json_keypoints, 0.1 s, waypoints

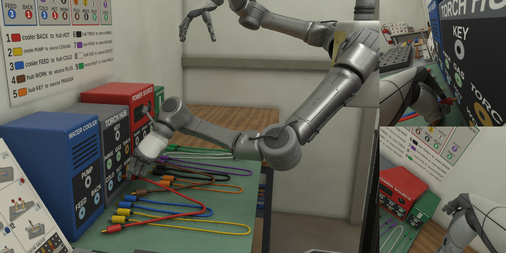R 636 -32 451, 0 0 -100, 100 0 0, 104, tips 9 -10 133, 25 112 135, 7 113 135, -11 113 131. L 740 439 68, 46 -3 -89, 0 -100 3, 3, tips 16 -37 134, 17 -65 136, 7 -49 67, -11 -47 60. Base. Camera 339 1410 507, 21 -94 -27, -97 -22 0
{"right": {"points": [635.9, -31.6, 571.4, 573.8, -31.8, 451.5, 697.5, -31.8, 451.2], "thumb": [8.8, -10.0, 133.1], "index": [24.9, 112.2, 134.9], "middle": [6.5, 112.7, 135.3], "ring": [-11.4, 113.1, 131.4]}, "left": {"points": [684.4, 442.6, 174.7, 739.5, 427.4, 68.5, 739.6, 450.9, 67.8], "thumb": [16.4, -37.4, 134.2], "index": [16.8, -64.9, 135.6], "middle": [6.6, -49.1, 67.0], "ring": [-10.8, -46.9, 60.3]}, "base": [0.0, 0.0, 0.000]}

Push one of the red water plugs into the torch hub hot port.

{"right": {"points": [635.3, -31.0, 571.6, 573.3, -31.2, 451.7, 697.0, -31.1, 451.5]}, "left": {"points": [690.0, 443.2, 174.6, 745.3, 430.5, 68.4, 745.5, 450.5, 67.9], "thumb": [18.0, -56.5, 127.2], "index": [20.1, -45.4, 128.5], "middle": [7.5, -49.4, 66.4], "ring": [-10.7, -46.6, 59.7]}, "base": [0.0, -0.8, 0.000]}
